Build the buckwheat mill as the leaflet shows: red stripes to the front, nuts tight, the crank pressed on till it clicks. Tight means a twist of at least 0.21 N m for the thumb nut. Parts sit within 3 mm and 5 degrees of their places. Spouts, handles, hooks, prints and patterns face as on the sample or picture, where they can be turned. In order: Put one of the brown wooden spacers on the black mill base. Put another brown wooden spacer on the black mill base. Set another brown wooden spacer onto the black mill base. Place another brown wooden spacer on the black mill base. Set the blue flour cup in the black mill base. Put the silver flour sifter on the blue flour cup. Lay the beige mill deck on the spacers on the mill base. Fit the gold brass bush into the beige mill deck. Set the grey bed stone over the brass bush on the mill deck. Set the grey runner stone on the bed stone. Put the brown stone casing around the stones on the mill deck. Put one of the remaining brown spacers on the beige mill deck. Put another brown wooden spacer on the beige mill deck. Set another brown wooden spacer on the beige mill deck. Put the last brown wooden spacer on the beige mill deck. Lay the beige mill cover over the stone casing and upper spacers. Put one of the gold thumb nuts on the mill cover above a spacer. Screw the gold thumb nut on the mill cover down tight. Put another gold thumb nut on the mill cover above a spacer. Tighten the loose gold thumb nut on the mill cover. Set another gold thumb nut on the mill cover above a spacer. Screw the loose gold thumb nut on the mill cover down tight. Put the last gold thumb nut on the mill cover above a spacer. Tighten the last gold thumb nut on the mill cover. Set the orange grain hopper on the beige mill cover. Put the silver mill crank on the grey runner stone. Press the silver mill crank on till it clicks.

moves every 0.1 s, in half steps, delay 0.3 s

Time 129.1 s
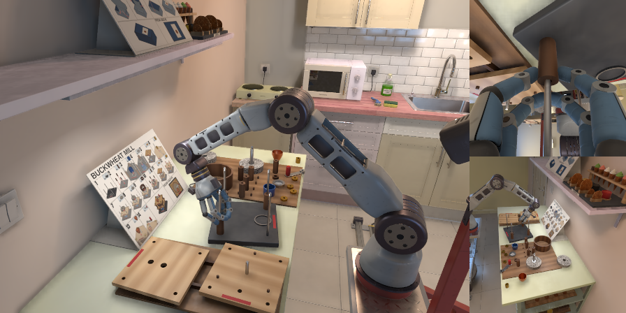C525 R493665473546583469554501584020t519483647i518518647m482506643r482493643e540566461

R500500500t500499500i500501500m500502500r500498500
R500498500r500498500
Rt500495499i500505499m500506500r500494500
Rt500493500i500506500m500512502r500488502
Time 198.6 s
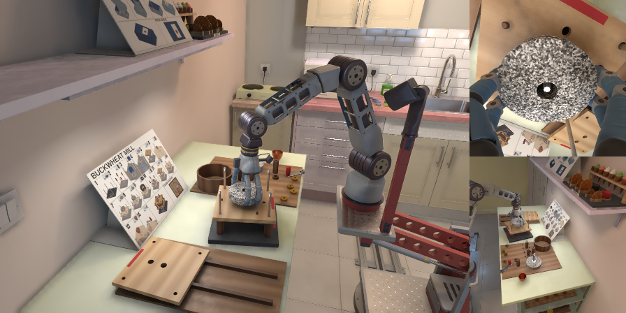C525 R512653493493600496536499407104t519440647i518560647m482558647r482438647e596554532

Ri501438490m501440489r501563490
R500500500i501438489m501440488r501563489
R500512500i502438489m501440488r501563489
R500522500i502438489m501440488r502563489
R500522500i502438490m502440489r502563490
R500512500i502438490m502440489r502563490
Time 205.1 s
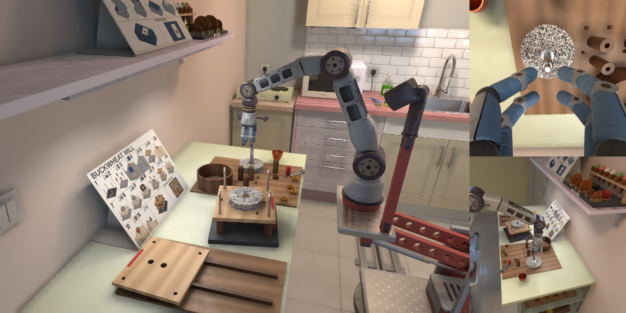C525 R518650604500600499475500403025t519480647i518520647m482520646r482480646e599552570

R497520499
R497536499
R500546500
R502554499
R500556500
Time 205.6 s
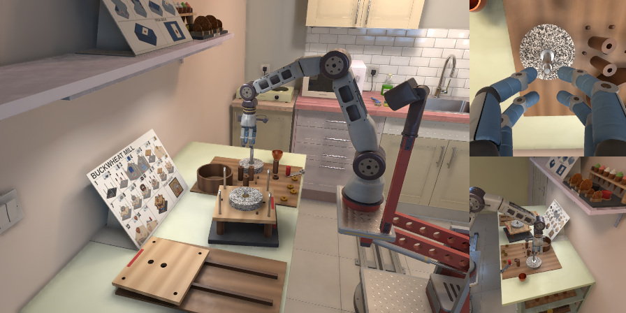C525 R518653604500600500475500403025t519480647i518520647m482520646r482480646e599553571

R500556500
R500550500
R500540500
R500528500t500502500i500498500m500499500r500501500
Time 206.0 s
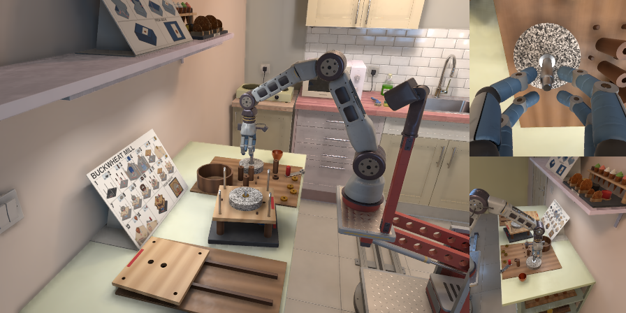C525 R518664604500600499475500403025t519480647i518520647m482520646r482480646e595555572

R500514500t500505500i500495500m500495500r500504500
R500508500i500495500
Rt500505500i500495500m500495500r500504500
Rt500505500i500495500m500495500r500504500
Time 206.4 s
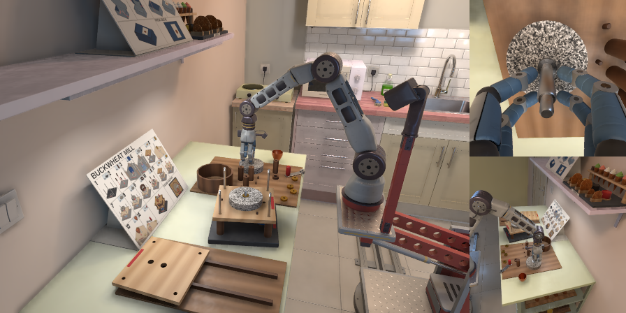C525 R518671604500600500475500403023t519481647i518519647m482519646r482480646e592557574

Rt499500500i500495500m500495500r500504500
Ri500499499m500495500r500504500
Rt500499499i500500499m500495500r500504500
R500498500m500495500r500504500
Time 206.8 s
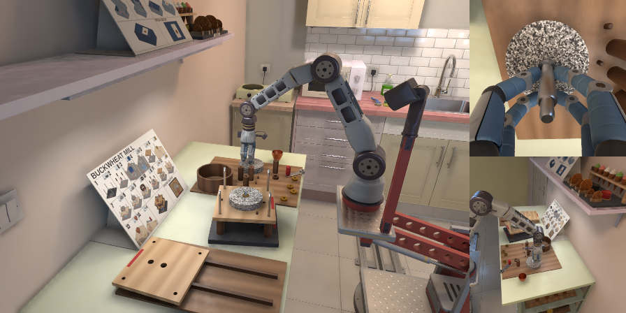C525 R518672604500600500475500403013t519486647i518515647m482513647r482485646e591557574

Rm500495500r500505500
Rm500496500r500505500
Rr500505500
Rt500506498i500490496m500490495r500509496
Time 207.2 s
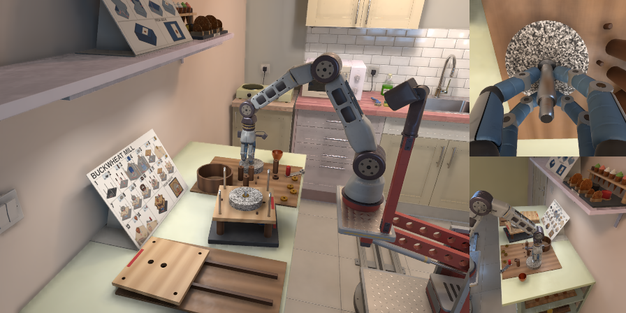C525 R518672604500600500475500403015t518484646i518515647m482508647r482490646e591557574

Rt500520491i500471485m500472482r500527483
Rt500531482i500457471m500458466r500540468
Rt500533479i500455466m500456461r500543463
Rm500456462
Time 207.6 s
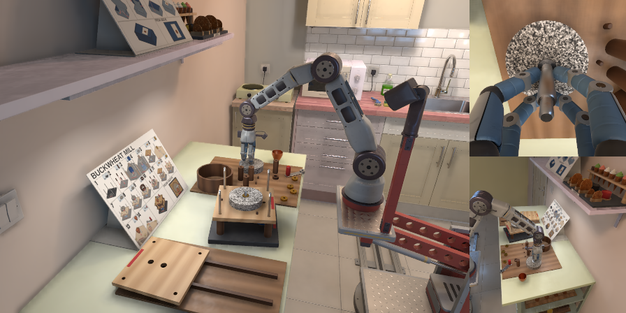C525 R518672604500600500475500403012t518486646i518513646m482505646r482494646e592557574

hold
Rm500457463r500542465
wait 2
R500486500
R500472500
R500452500
R499438498
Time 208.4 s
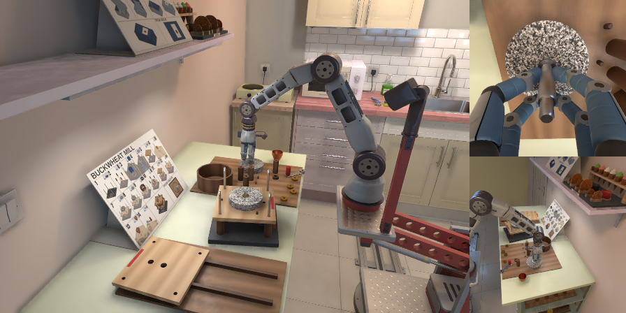C525 R518672604500600499475500403009t518487645i518512645m482504645r482495645e591557574

R498414492500496500500
R498404481500492500500
R497406460500488500500
R493420437499484498500
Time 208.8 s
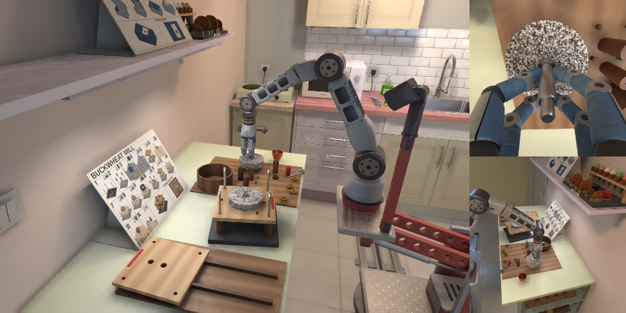C525 R518663604500600500475500403009t518487645i518512646m482504645r482495645e595555572

R491432420499482498500
R492442411499482498500
R492452407499480498500
R491456405499480498500
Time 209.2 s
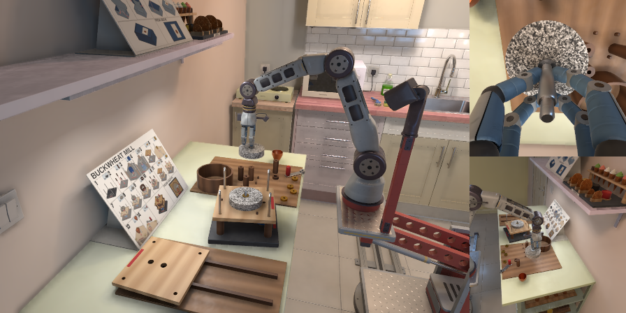C525 R517646594499600500484500401009t518487645i518512646m482504645r482495645e601551567

R491458405499478498500
R491458405499478498500
R493460404499478498500
R492462402499478498500
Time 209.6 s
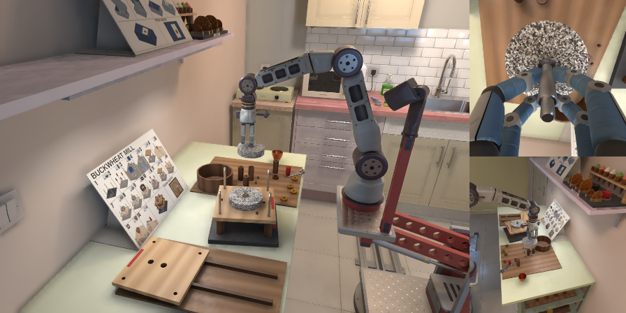C525 R515637575500600500498500400009t518487645i518512646m482504645r482495645e605549560

R491464400499476498500
R492466402499476498500
R490468403500478500500
R492470402499478498500
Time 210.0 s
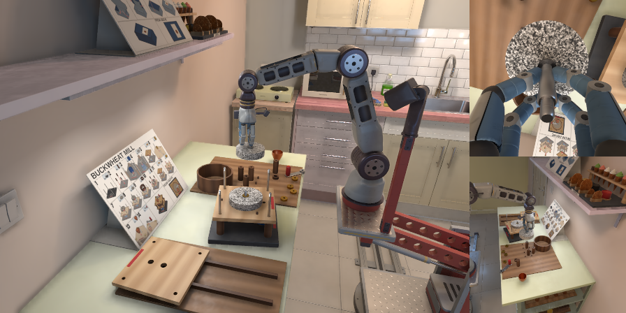C525 R513630555500600500514500401009t518487645i518512646m482504645r482495645e606548554

R490474399499478498500
R493476400499478498500
R493476400500478500500
R493476400499480498500
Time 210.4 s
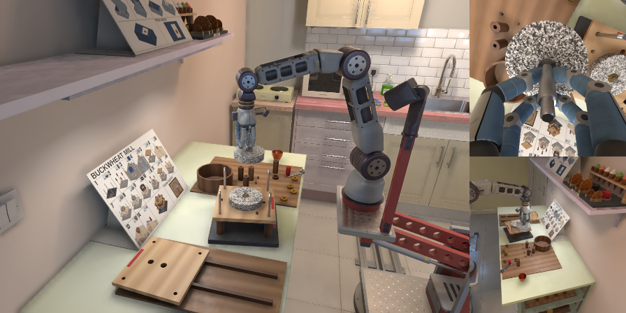C525 R512625535501600500530500405009t518487645i518512646m482504645r482495645e605548548

R490480399499482498500
R492484398499482498500
R493496400500482500500
R494512406500486500500
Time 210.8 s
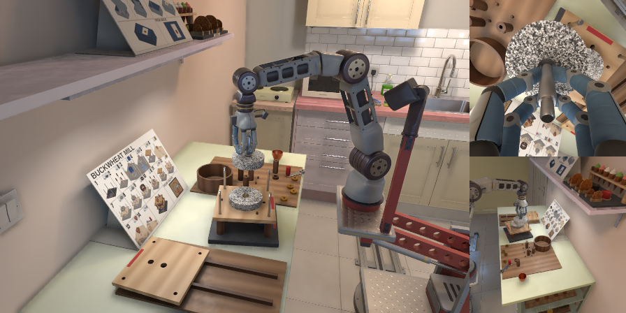C525 R510622514501600500544500410009t518487645i518512646m482504645r482495645e601550541

R495538432499490498500
R497558460499494498500
R500560485
R500544496
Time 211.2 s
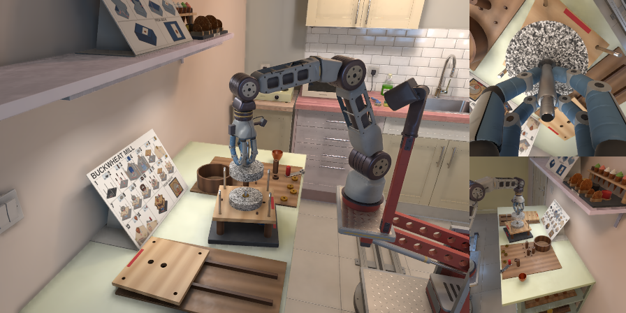C525 R508623494501600500554500416009t518487645i518512646m482504645r482495645e596554533

R501520502
R501504502
hold
hold
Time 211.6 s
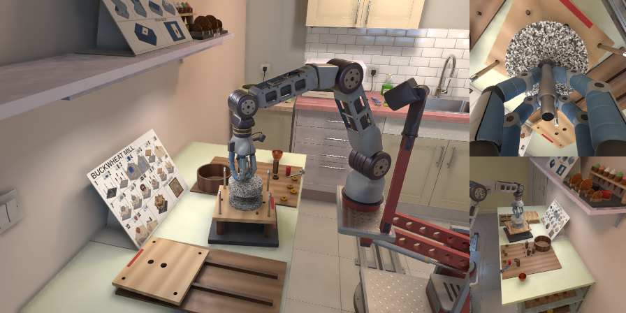C525 R508635491501600500555499417009t518487645i518512646m482504645r482495645e593556530

R500494500
R500498500
R501502502
R501504502
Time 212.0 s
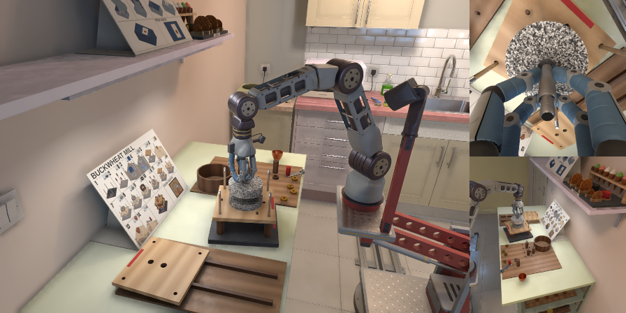C525 R508636491501600500555499417009t518487645i518512646m482504645r482495645e593556530

R501504502
R502504499
R502504499
R502504499
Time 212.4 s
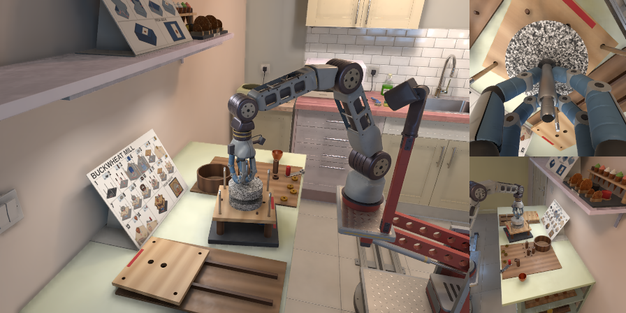C525 R508637491501600500555499417009t518487645i518512646m482504645r482495645e593556530

R500504500
R500502500
R500502500
R501504502
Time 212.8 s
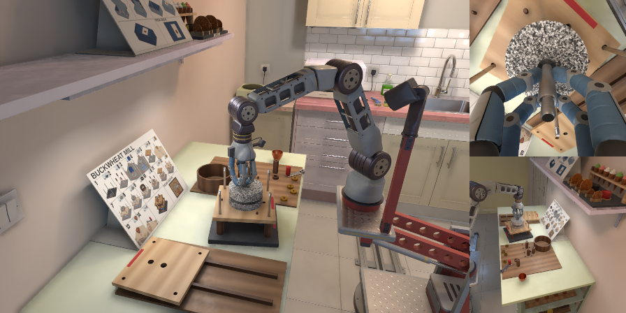C525 R508640491501600500555499417009t518487645i518512646m482504645r482495645e593557530

R501502502
hold
R502494499502500499500
hold
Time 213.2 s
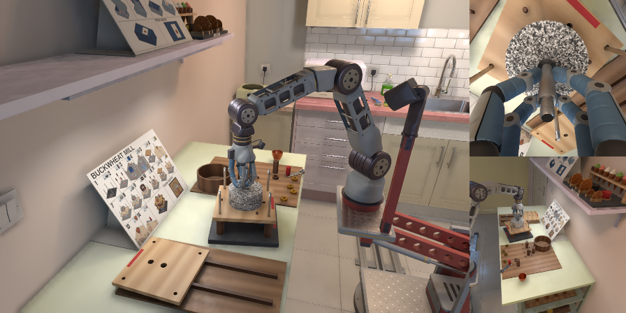C525 R508642491501600500555499417009t518487645i518512646m482504645r482495645e592557529

hold
hold
R500500500t500527485i500460474m500461470r500538472
Rt500516493i500471485m500472483r500527484
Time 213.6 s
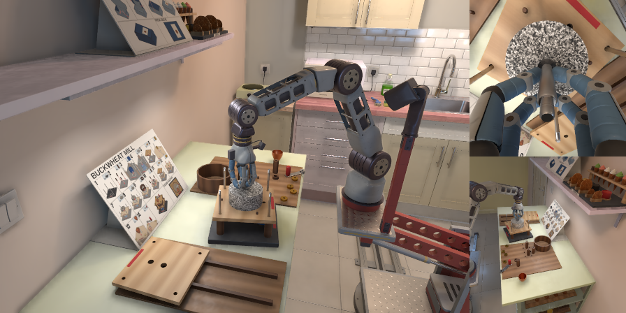C525 R508642491501600500555500417009t518487645i518512646m482504645r482495645e592557529

Rt500481505i500512505m500515505r500485505
Rt500437498i500559501m500565502r500432501
Rt500417482i500582488m500592486r500413489
Rt500440481m500579479r500427482
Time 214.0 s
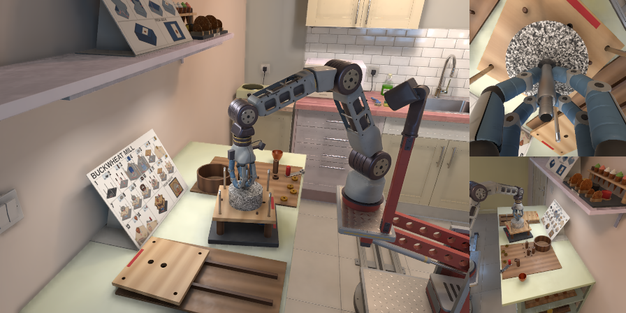C525 R508642491501600500555500417010t518486646i518512646m482504646r482494646e592557529

Rt500470483i500536484r500462482
Rt500489492i500520487m500518488r500481487
Rm500507494
Rr500495495
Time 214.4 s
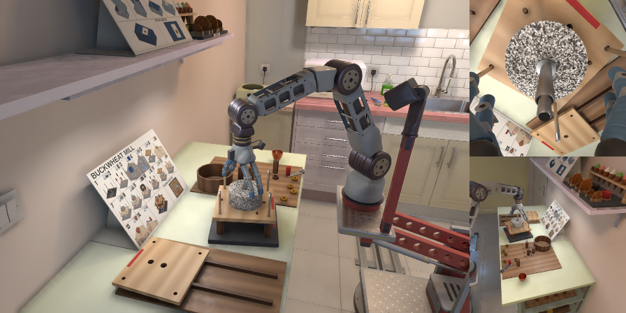C525 R508642491501600501555500417126t518409635i518588639m482591637r482411639e592557529

Rt500499498
R500498500
R500482500
R500460500t500502501i500498501m500498501r500502501
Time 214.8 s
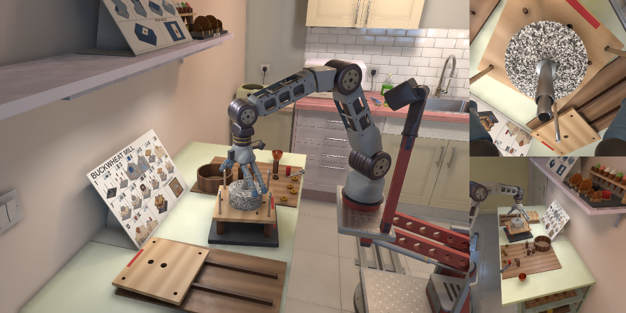C525 R508642491501600501555500417126t518399628i518602629m482602629r482399629e592557529

R499426503t500505504i500494503m500494503r500506503
R495404509500504500500t500505504m500494503r500506503
R484402541500510500500t500505505i500495503m500495503r500505503
R470422578500514500500t500501501i500499501m500499501
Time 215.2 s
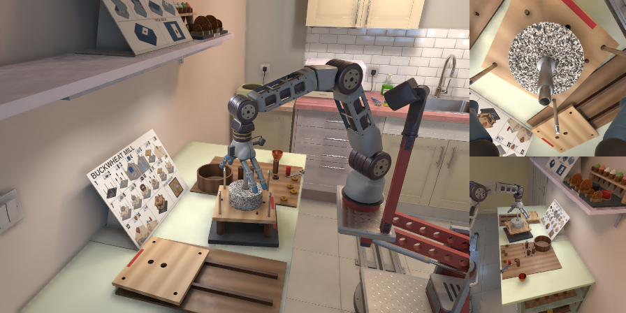C525 R508637491501600501555500417126t518400628i518601630m482599630r482401631e592557529

R460456607500516500500t500507504i500490506m500489506r500511506
R456488618500520500500t500502501i500499500m500499500r500501500
R453520621500522500500t500503503i500497502m500497502r500503502
R453538621500522500500t500499500i500502498m500505497r500495497
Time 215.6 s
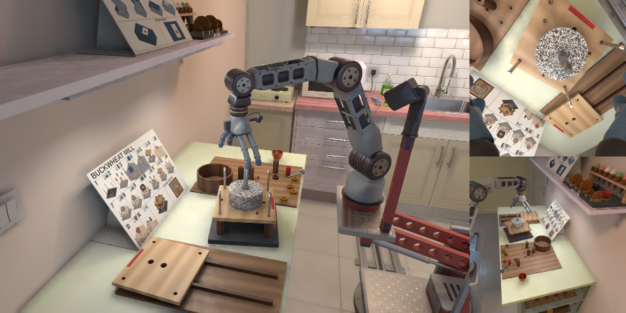C525 R504619502501600500549500413126t518405632i518595633m482593634r482408635e593556533

R455556616501522502500
R459566610501524502500
R463578601501524502500
R463586597500524500500
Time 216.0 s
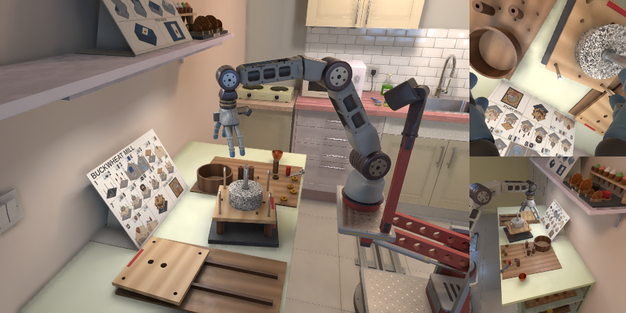C525 R494623526501600499535499406126t518408635i518592635m482591635r482410636e588557542

R465592591503522501500
R466596589503520501500
R470602578501518502500
R473604566500514500500
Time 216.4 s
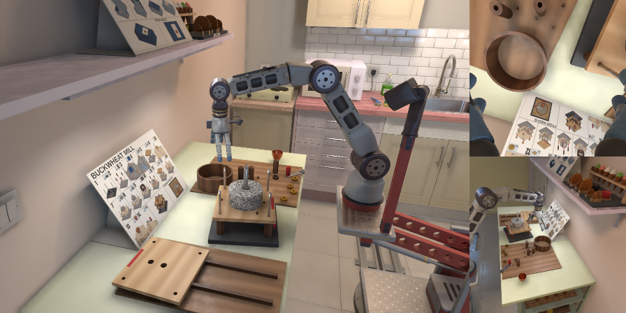C525 R487639547501600499519499402126t518408634i518592635m482593634r482408634e581561550

R484588541501510502500
R492568521
R498536505
R499514503500500500500
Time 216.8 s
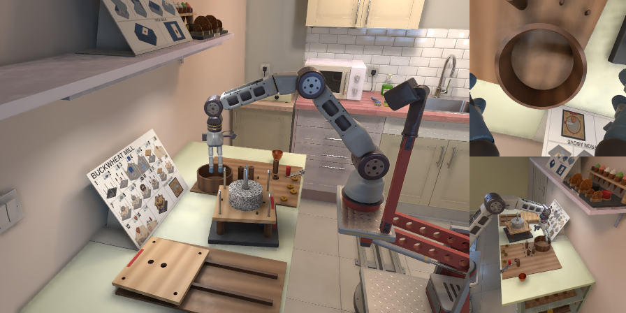C525 R481660562501600500507500400126t518408634i518592635m482593634r482408634e572568556

hold
hold
R500506500
R500512500
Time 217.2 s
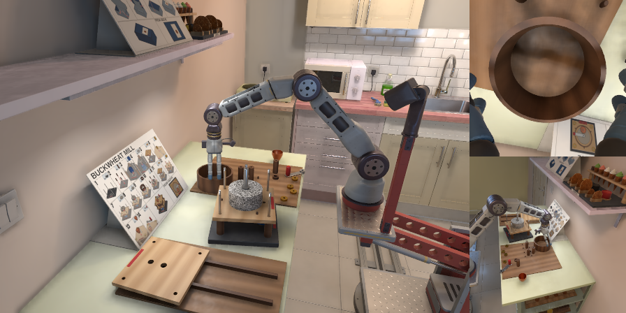C525 R480667564500600500506500400126t518408634i518592635m482593634r482408634e569571558

R500518500
R502516499t500502502i500499502m500498502r500502502
R500512500t500505504i500495504m500494504r500505504
Rt500508506i500491506m500491506r500509506
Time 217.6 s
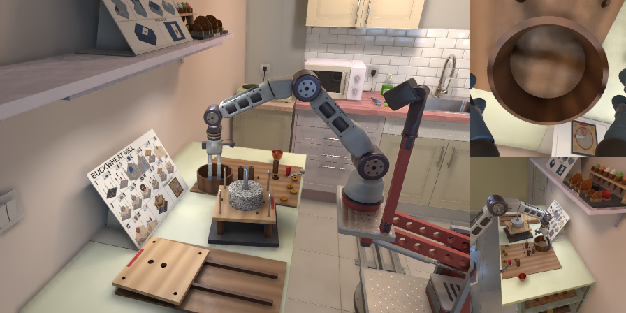C525 R480668564500600500506500400126t518408634i518592635m482593634r482408634e569571558

R500502500t500510507i500489507m500489507r500511507
Rt500511507i500489507m500489507r500511507
R500498500t500503501i500494503m500495502r500505503
Rt500508503i500484506m500485506r500515506
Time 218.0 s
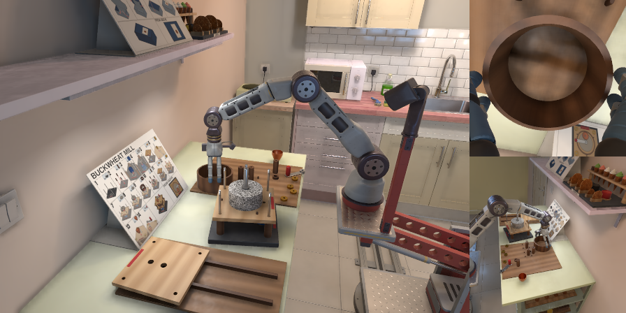C525 R480670564500600500506500400126t518414639i518586639m482586639r482414639e568572558

Rt500516505i500473508m500474508r500526508
Rt500517506i500472508m500474508r500528508
Ri500473508m500474508r500527508
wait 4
R499502498
hold
hold
hold
R500488500
R500472500
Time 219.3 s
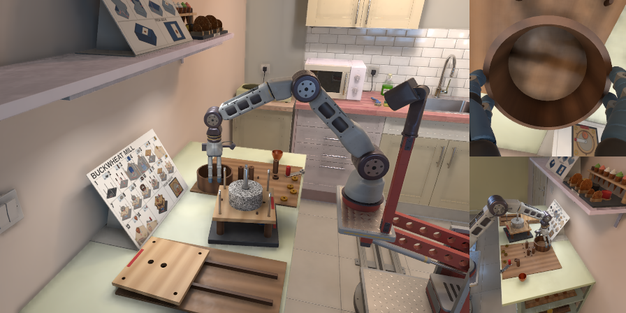C525 R480670564500600500506500400126t519418641i518582641m482582641r482418641e568572558

R500448500
R500428500
R505400491500496500500
R509382481500492500500
R517380461500490500500
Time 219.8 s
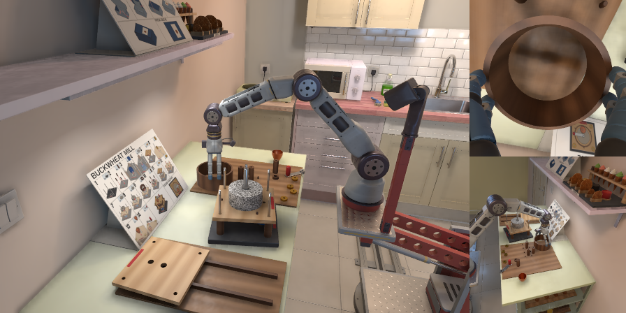C525 R480665563500600500506500400126t519418641i518582641m482582641r482418642e570571558

R525388444500488500500
R531394428500484500500
R534402422499482498500
R538408416499482498500
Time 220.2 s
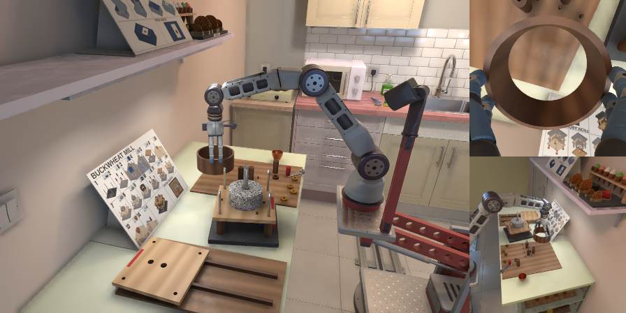C525 R482643560500600500510500401126t519418641i518582641m482582641r482418642e576565556

R539412413500482500500
R541418408500482500500
R543428403499482498500
R546440395499484498500
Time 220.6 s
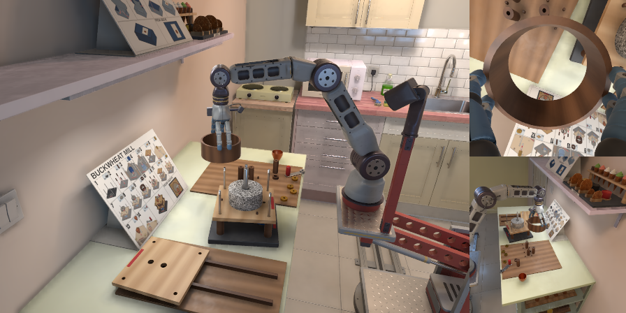C525 R489623544500600500522500402126t519418641i518582641m482582641r482418642e584559549

R550454390500484500500
R552472385500484500500
R552492385499484498500
R547524392497488499500
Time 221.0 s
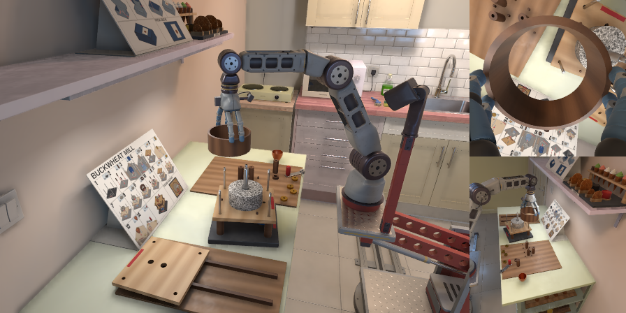C525 R498608524500600500534500406126t519418641i518582641m482582641r482418642e590556542

R541554408498490501500t499517506r501526508
R526590442
R512614474
R503626496
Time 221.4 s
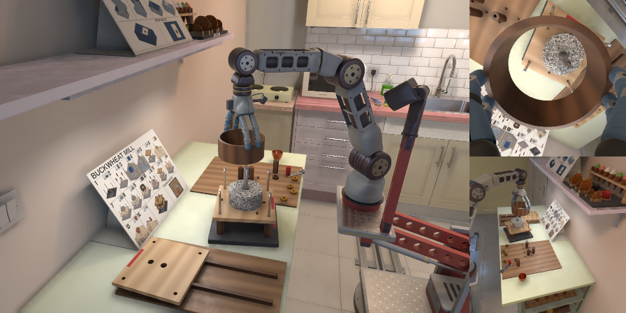C525 R508606501500600500544500410126t519418641i518582641m482582641r482418642e596554535

R501620502
R499596503
R500568500
R500534500
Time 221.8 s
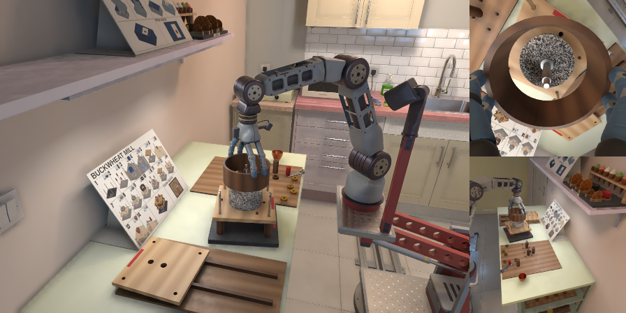C525 R512627493500600500546500411126t518418642i518582641m482582641r482418642e598553532

hold
hold
R500498500
hold
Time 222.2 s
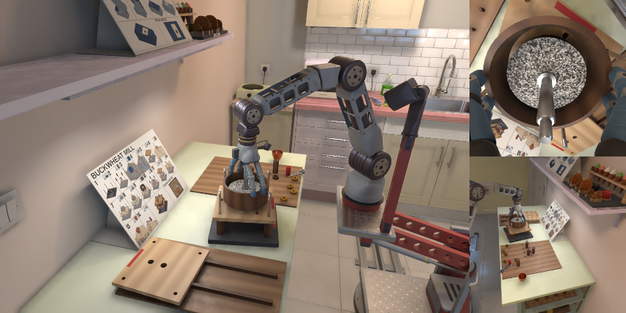C525 R512643493500600500546500411126t518418642i518582641m482582641r482418642e596555531

R500504500
R500506500
R500508500
R500508500
R500508500
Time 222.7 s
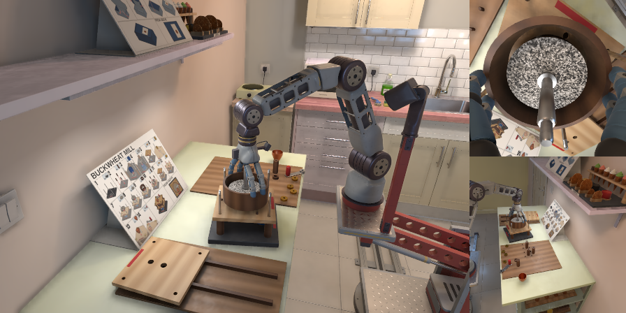C525 R512643494500600500546500411126t518418642i518582641m482582641r482418642e596555531

R500508500
R500508500
R500508500
hold
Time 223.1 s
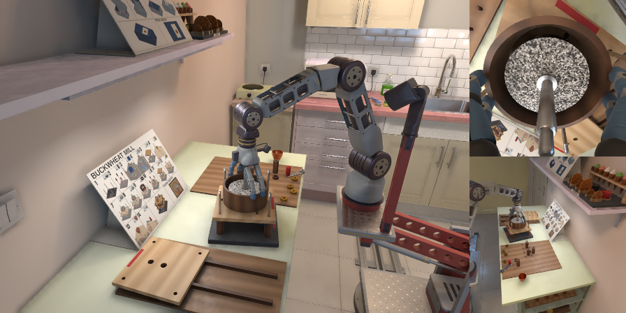C525 R512645494500600500546500411126t518418642i518582641m482582641r482418642e595555531

hold
hold
R500502500t500509504i500487505m500488505r500512505
Rt500499500i500500501m500500501r500500501
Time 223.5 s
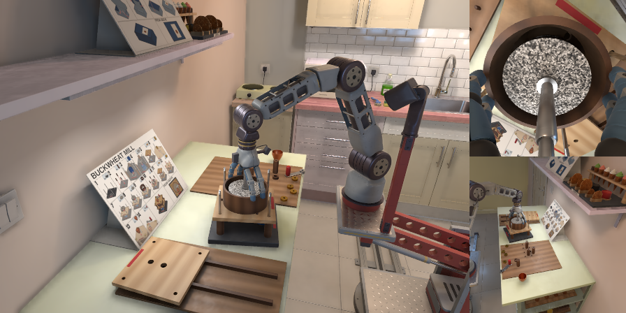C525 R512647494500600500546500411126t518416641i518584641m482584641r482416641e595555531

Ri500501500m500501500r500499500
R500500500t500500499i500500499m500500499r500500499
Rt500500499i500500499m500500499r500500499
Rt500499499m500501499r500499499
Rt500495496i500505496m500505496r500495496
Rt500492494i500508494m500507495r500493495
Rt500494496i500506496
R500498500m500503498
R500492500
R500486500
